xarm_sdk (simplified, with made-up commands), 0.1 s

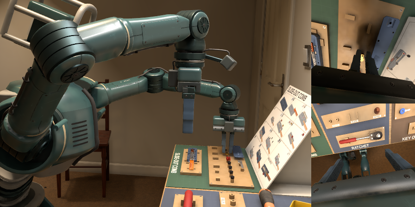R 414 -202 251, 0 0 -100, 0 -100 0, 110. L 570 323 31, 0 0 -100, 100 -7 0, 13. Base. Camera 403 -1007 432, -7 98 -18, 100 8 2
right.set_servo_cartesian([414.3, -201.7, 250.9, 180.0, 0.0, 0.0])
right.set_gripper_position(850)
left.set_servo_cartesian([569.6, 323.0, 31.1, -179.9, -0.2, 86.2])
left.set_gripper_position(100)
base.move(0.0, 0.0, 0.0)

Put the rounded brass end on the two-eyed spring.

left.set_servo_cartesian([569.6, 323.1, 31.2, -179.9, -0.2, 86.3])
left.set_gripper_position(0)
